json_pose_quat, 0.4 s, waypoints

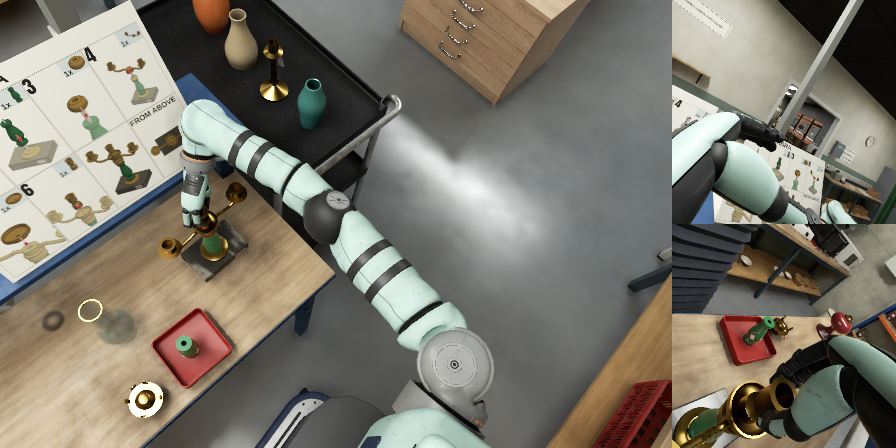R 575 -235 1082, 0 0 -100, -33 94 0, 23, tips 12 21 105, 20 57 106, 5 56 106. L 432 229 1434, -3 -100 -6, -96 4 -27, 81, tips 13 10 103, 18 -89 104, 3 -89 105. Base. Camera 188 -22 1952, 17 -39 -91, -80 -59 11
{"right": {"position": [0.575, -0.235, 1.082], "rotation": [0.002, -0.166, 0.986, 0.002], "gripper": 0.023, "thumb": [0.012, 0.021, 0.105], "index": [0.020, 0.057, 0.106], "middle": [0.005, 0.056, 0.106]}, "left": {"position": [0.432, 0.229, 1.434], "rotation": [0.420, 0.432, -0.587, 0.540], "gripper": 0.081, "thumb": [0.013, 0.010, 0.103], "index": [0.018, -0.089, 0.104], "middle": [0.003, -0.089, 0.105]}, "base": [0.000, 0.000, 0.000]}

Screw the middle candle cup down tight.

{"right": {"position": [0.575, -0.235, 1.081], "rotation": [0.002, -0.164, 0.986, 0.001], "gripper": 0.004, "thumb": [0.014, 0.036, 0.101], "index": [0.019, 0.049, 0.104], "middle": [0.005, 0.049, 0.103]}, "left": {"position": [0.432, 0.228, 1.434], "rotation": [0.421, 0.434, -0.585, 0.541]}, "base": [0.000, 0.000, -0.001]}
